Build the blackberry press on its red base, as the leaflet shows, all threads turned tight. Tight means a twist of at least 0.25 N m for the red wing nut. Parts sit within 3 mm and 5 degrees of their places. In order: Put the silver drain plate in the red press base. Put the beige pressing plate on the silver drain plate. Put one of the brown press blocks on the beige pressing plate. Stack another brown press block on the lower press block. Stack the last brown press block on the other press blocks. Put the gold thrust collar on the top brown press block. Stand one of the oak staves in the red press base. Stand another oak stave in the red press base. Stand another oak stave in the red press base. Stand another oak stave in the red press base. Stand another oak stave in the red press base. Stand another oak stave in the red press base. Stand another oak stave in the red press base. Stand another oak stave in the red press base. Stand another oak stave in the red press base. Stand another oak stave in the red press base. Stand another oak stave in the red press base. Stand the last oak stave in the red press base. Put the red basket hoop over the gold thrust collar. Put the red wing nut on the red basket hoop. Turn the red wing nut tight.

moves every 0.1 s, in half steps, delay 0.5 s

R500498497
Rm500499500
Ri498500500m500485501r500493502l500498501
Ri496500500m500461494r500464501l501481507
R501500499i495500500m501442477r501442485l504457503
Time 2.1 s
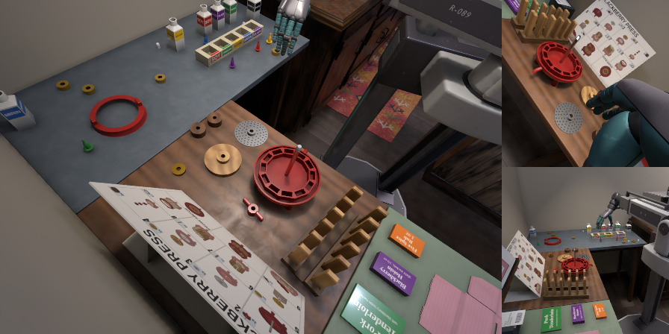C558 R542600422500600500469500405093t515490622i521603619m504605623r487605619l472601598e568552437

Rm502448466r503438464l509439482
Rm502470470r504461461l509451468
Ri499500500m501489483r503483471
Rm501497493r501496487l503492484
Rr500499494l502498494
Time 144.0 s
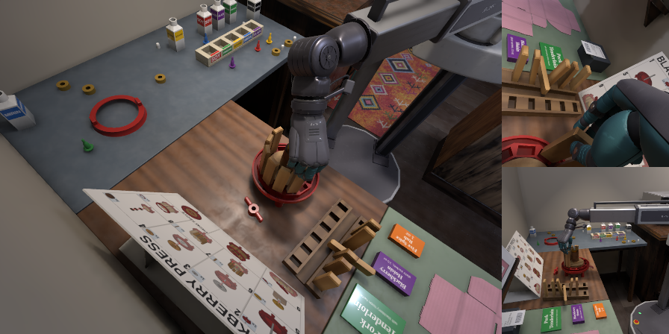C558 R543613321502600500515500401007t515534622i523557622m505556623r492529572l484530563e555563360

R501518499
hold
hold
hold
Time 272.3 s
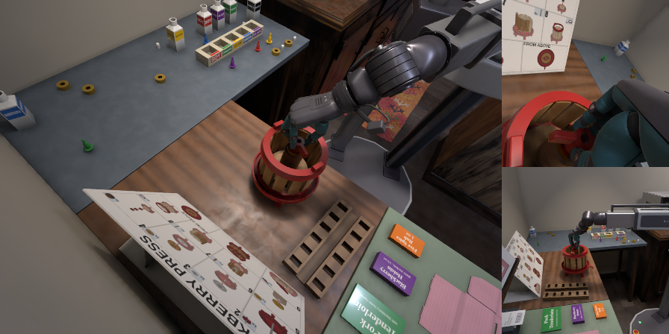C558 R540612339500600499400501509017t512528622i524559622m504561623r492529564l483531557e589561354

R503500500501512499500t513533485
R503500500500510500500
R501500499500510500500
R501500499500512500500t514533485
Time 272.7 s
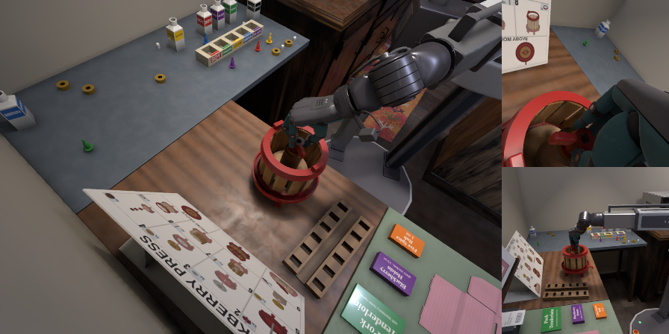C558 R540612339500600499405501530017t510528621i524558622m504561623r492529564l483531557e588561348

R501500499500512500500
R501500499501512499500
R501500499501512499500t516533484m501483491
R501500499500512500500
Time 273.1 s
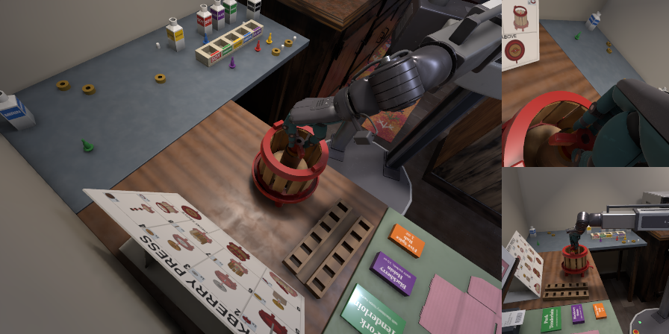C558 R540612339500600499408501538017t510528621i524558622m504561623r492529564l483531557e587561346

R501500499500510500500
R501500499500512500500
R501500499500512500500
R500500500500512500500
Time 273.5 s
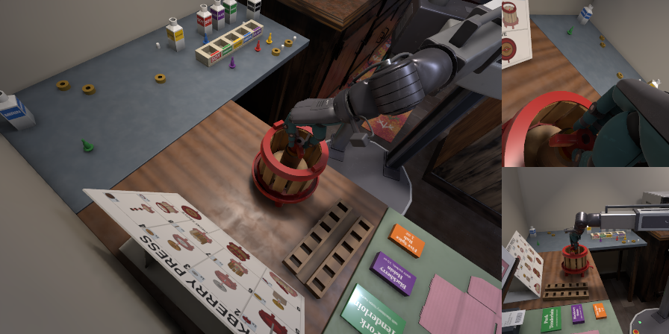C558 R540612338501600500411501545017t510528621i524558622m504562623r492529564l483531557e587561344

R500500500501512499500t517533484i496484494m501482491
R501500499501512499500
R501500499500512500500
R500500497500512500500
